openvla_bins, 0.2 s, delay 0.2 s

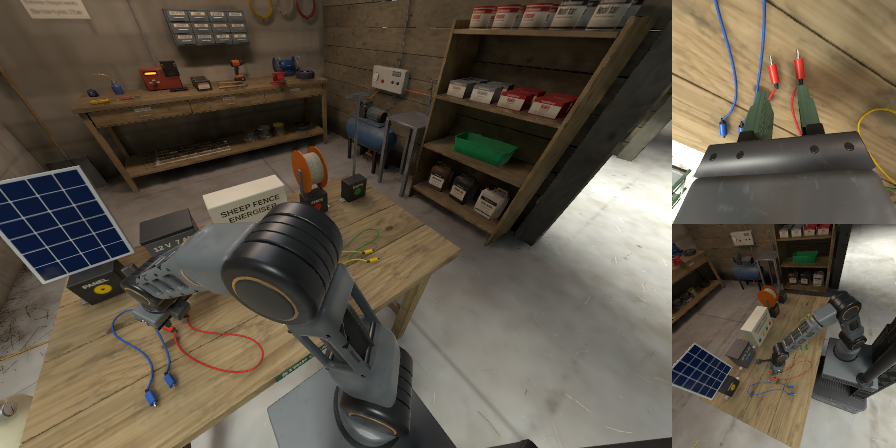R -402 216 543, -38 60 70, 32 -63 71, 32. Base. Camera 601, 0 -75 -66

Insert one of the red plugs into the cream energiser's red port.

124 130 128 128 127 128 86 128 128 128
